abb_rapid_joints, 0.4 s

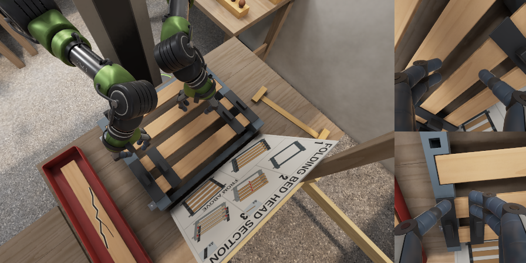R joints -24 5 88 -37 -98 -85, 476 -109 117, -1 4 -100, -27 96 4, 26, tips 0 -22 145, 12 21 147, -12 21 147. L joints -26 -8 101 -36 -84 -101, 421 117 112, 0 -6 -100, 62 78 -5, 53, tips 0 36 145, 12 -34 146, -12 -35 147. Torso joints 770. Base. Camera 707 -34 724, -32 18 -93, 42 91 4
T_ROB_R: MoveAbsJ [-24.3,5.1,88.2,-37.5,-97.9,-85.1], vmax, fine, tool0;
T_ROB_R: g_MoveTo 25.6;
T_ROB_R: Set_thumb [0.0,-21.9,145.5];
T_ROB_R: Set_index [11.5,20.6,146.7];
T_ROB_R: Set_middle [-11.5,20.9,146.5];
T_ROB_L: MoveAbsJ [-26.3,-7.7,101.3,-36.1,-83.9,-100.9], vmax, fine, tool0;
T_ROB_L: g_MoveTo 53.0;
T_ROB_L: Set_thumb [0.0,35.7,145.1];
T_ROB_L: Set_index [11.5,-34.2,146.5];
T_ROB_L: Set_middle [-11.5,-34.6,146.6];
Set_torso [769.9];
Set_base [0.0,0.0,0.0];

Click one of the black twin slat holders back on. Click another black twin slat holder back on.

T_ROB_R: MoveAbsJ [-25.4,11.3,80.3,-36.8,-96.8,-82.9], vmax, fine, tool0;
T_ROB_R: g_MoveTo 26.1;
T_ROB_R: Set_thumb [0.0,-22.4,145.7];
T_ROB_R: Set_index [11.5,20.5,146.8];
T_ROB_R: Set_middle [-11.5,21.3,146.6];
T_ROB_L: MoveAbsJ [-19.5,-3.7,97.5,-36.9,-93.1,-90.3], vmax, fine, tool0;
T_ROB_L: g_MoveTo 53.4;
T_ROB_L: Set_thumb [0.0,35.3,145.2];
T_ROB_L: Set_index [11.5,-34.0,146.5];
T_ROB_L: Set_middle [-11.5,-34.9,146.6];
